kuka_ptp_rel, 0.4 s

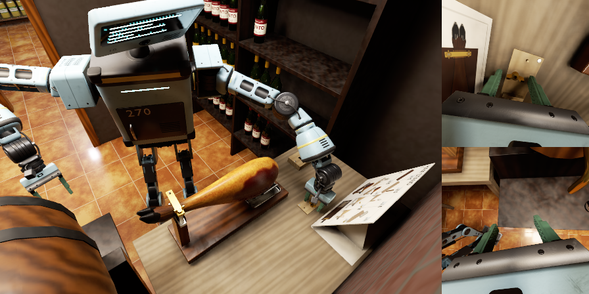R joints 18 108 -37 134 -106 22 8, 338 -368 175, 42 32 -85, 61 -79 1, 75. L joints 90 59 -118 45 -64 57 -80, 448 636 19, -2 -1 -100, -87 -49 2, 55. Torso joints 489. Base. Camera 944 121 942, -70 14 -70, 19 98 1

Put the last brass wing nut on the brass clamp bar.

R: PTP_REL {A1 -0.02, A2 -0.04, A3 0.06, A4 -0.02, A5 0.03, A6 0.06, A7 -0.02}
L: PTP_REL {A1 -0.11, A2 -0.11, A3 0.04, A4 -0.12, A5 0.09, A6 -0.01, A7 -0.02}
L: GRIP(15.1)
